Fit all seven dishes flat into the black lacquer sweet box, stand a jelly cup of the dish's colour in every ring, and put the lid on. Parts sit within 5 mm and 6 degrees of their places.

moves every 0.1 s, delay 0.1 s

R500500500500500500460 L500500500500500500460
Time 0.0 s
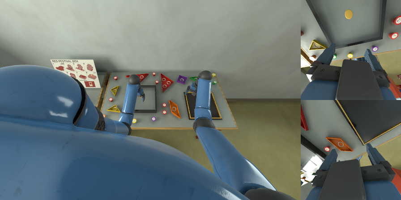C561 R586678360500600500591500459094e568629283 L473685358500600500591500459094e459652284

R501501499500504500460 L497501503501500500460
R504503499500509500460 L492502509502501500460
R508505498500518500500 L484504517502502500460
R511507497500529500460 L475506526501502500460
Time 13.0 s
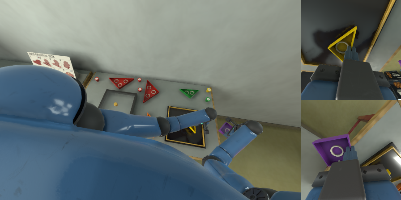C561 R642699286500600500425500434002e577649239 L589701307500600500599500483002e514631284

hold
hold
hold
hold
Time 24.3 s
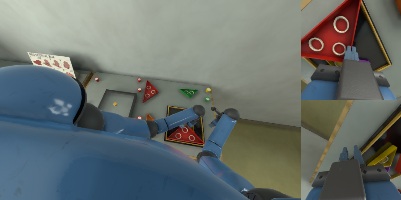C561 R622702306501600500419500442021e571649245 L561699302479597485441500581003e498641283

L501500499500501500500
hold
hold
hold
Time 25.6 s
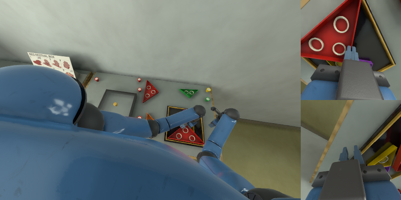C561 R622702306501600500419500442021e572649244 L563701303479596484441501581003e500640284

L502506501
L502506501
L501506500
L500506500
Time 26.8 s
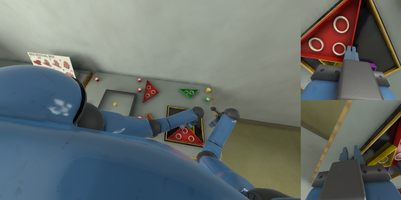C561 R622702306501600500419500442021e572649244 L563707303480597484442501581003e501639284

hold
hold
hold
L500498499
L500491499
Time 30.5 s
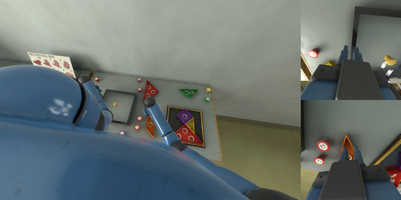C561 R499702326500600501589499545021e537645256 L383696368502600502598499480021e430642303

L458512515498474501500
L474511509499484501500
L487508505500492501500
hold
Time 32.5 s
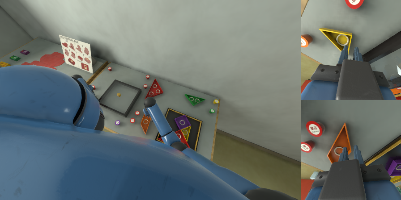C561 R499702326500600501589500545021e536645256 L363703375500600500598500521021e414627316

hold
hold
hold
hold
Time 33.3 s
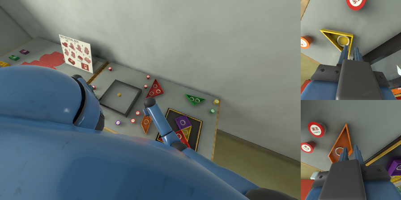C561 R499702326500600500589499545021e537645256 L364703375501600500598499521021e415627316

hold
hold
R500507500 L500506500
R500513500 L500512500
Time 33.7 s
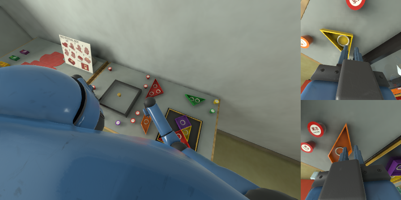C561 R499702326500600501589500545021e537645256 L364703375500600500598500521021e414627316

R500515501 L500513499
R500514501 L500512499
R500510500 L500509499
R500505500500500501479 L500505500500500501479
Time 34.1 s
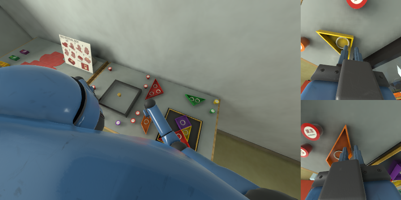C561 R499708327500600500589499545021e537645256 L364709375501600500598499521021e413625317

R500502500
hold
hold
hold
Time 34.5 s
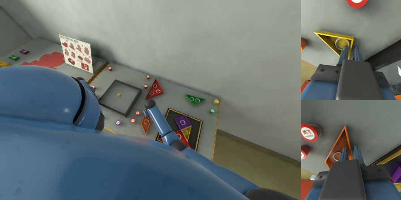C561 R499710327500600500589500545018e537645256 L364710375500600500598500521019e413624318

hold
R500499499 L500498500
R500494499 L500492500
R501488499 L500485500
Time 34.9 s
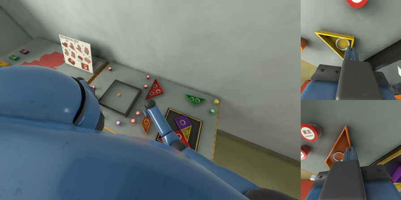C561 R499710327500600500589500545002e537645256 L364710375500600500598500521002e413625318

R508483496 L500480499
R518481493 L502477499
R531481487500501500500 L509475498500504500500
R544483481 L519475495500509500500
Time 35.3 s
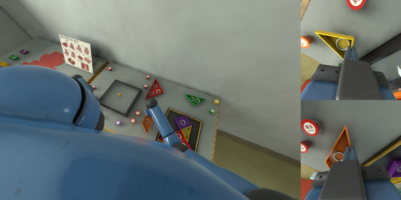C561 R503703325499600501589500545002e539647253 L364702375500600500598500521002e415628315

R554486477499502499500 L534478491500515500500
R560490475499502499500 L548482488500521500500
R562494474500502500500 L558486486500527499500
R562496474500502500500 L564488485499530499500
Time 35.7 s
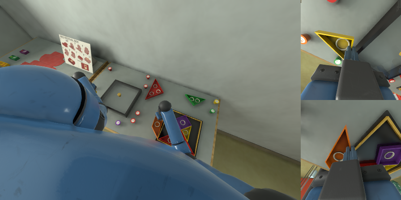C561 R525697316500600500591500542002e549651240 L378692371499600500600501500002e426638307

R562498475499502499500 L566491484499531500500
R562501475499502499500 L566494484500531499500
R561503474500502499500 L566496484500531499500
R562504474500502499500 L566497484499531499500
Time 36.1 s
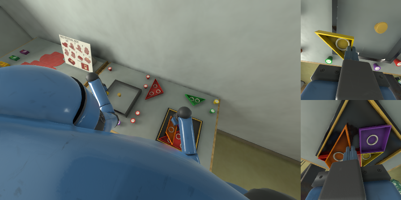C561 R552696305499600500592501540002e554653226 L406688365499600500589501455002e442647295

R562505474500502499500 L566499484499530499500
R560505475500502499500 L566501485500531500500
R552506479499502499500 L566502485500531500500
R542505484499502499500 L567503484500531499500
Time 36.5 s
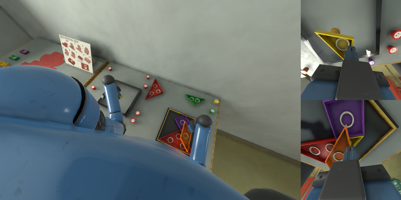C561 R579698294499600501593501537002e553653219 L435687358499600500560501420002e452652283

R527505490 L567506484500531499500
R513504495 L566508485500531499500
R505502498 L566509485499531499500
L566510485499531499500
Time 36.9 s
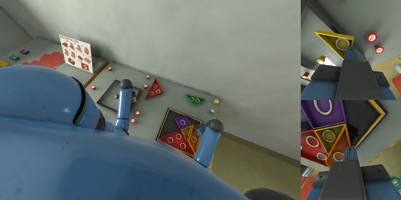C561 R591700289500600500593500536002e552653220 L463689351499600500517501402002e457653275

L566511484500530499500
L567510484500530499500
L567510484500531499500
L567510485500531499500
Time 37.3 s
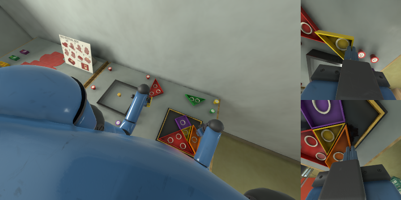C561 R592700288500600500593500536002e552653220 L492693344499600500472500404002e459653274

L567509485500531499500
L567508485499531499500
L567507484499531499500
L565506485500530499500
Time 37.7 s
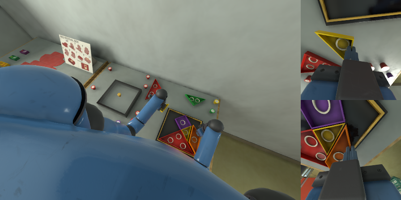C561 R591700288500600500593500536002e552653220 L521697338499600500431499427002e468651280

L557506487500526499500
L545505489500520499500
L528503493500513499500
L515502497500507499500
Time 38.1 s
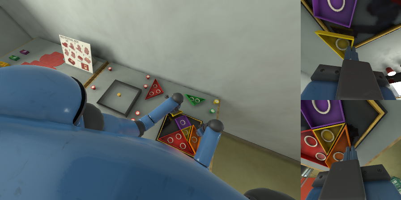C561 R591700288500600500593500536002e552653220 L545699332499600500409499459002e481648285

R499499500
L501501500
hold
hold
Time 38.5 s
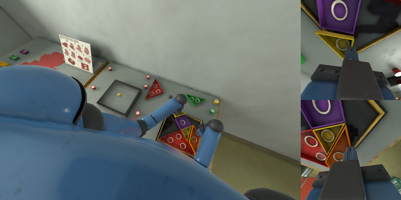C561 R591700288500600500593500536002e553653220 L549700331500600500407500464002e483647286

hold
L500502500
L500505501
L500506501
L500506500
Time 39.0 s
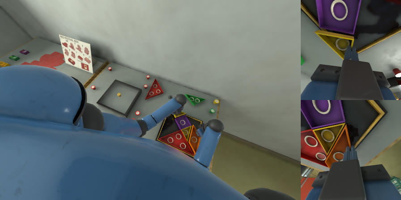C561 R591700289500600500593500536002e552653220 L549701331500600500407500464002e483647286

L500506498
L501506497
L501506498
L500507499
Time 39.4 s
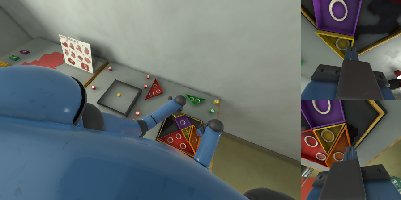C561 R591700288500600500593500536002e552653220 L549704331500600500407500464002e483647286

L500506500
L500505500
L500504500
L500503499
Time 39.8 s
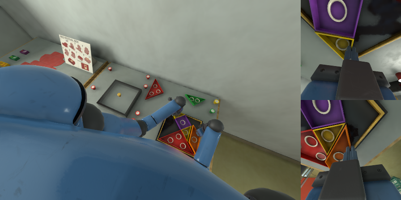C561 R591700288500600500593500536002e552653220 L549707331500600500407500464002e483647286

hold
hold
hold
L499500500500500500514
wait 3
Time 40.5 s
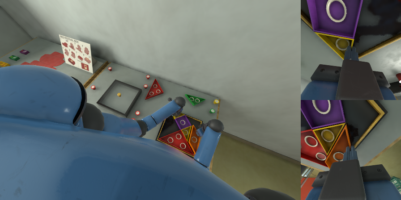C561 R591700288500600500593500536002e552653220 L549708330500600500407500464002e483647286

hold
hold
L500495500
L500486500
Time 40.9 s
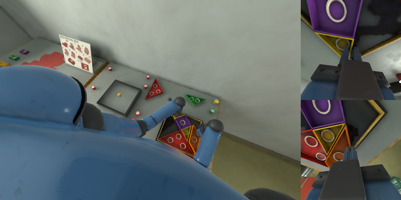C561 R591700288500600500593500536002e552653220 L549708330500600500407500464016e483647286

L498482503500497500505
L494484509499492500500
L488487518498483500500
L481489529498472499500
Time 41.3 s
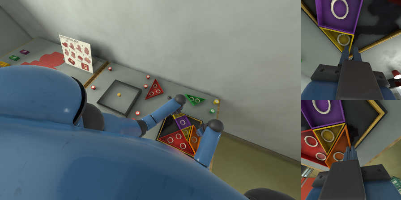C561 R591700289500600500593500536002e552653220 L548702332500600500409500459020e483647286

L475492538497463497500
L471495543497457496500
L470497546498455496500
L469498547498455496500
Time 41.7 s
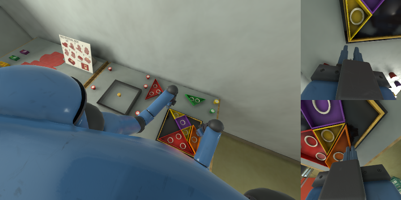C561 R591700288500600500593500536002e552653220 L538698348505600496442500418021e480646292

L469499547499455495500
L470501548500455495500
L469502548501455496500
L468502549502454496500
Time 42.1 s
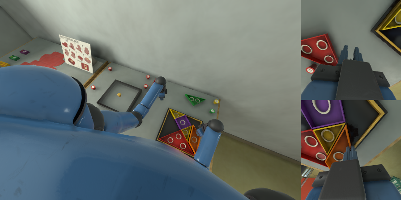C561 R591700288500600500593500536002e552653220 L524698369514599501508500400021e475645300

L468502549503454496500
L468503549504455496500
L471503545504459497500
L475503537504465498500
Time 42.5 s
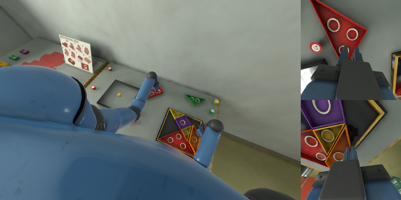C561 R591700288500600500593500536002e552653220 L510699391515598515570500429021e472642307

L482502526503475499500
L490502514502486500500
L497501506501494500500
hold
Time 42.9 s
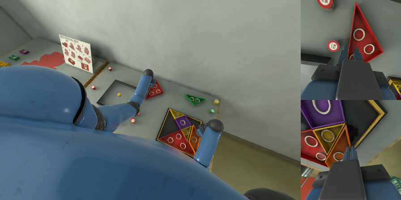C561 R591700288500600500593500536002e552653220 L501700403510597524592500461021e471640313

L500500500
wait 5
L500499499
hold
hold
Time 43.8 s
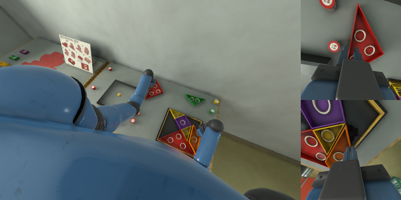C561 R591700288500600500593500536002e552653220 L501701403509597524593501463021e471639313

hold
R500502500 L500502500
R500505501 L500505499
R499506501 L499507499
R499505500 L499508500
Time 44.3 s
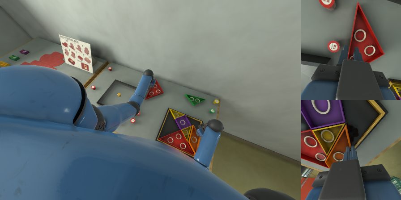C561 R591701289500600500593500536002e552653220 L501702403509597524593501463021e471639313

R498506499 L499509500500500499500
R498506500 L499509499
R498506500 L500508499
R499507500 L500507500
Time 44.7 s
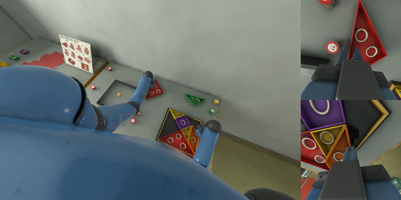C561 R591704289500600500593500536002e552653219 L501706403510597524593500462021e471639313

R499507500 L500506501
R500506500 L500505500
R500504499 L500502500
R500502499 L500501500
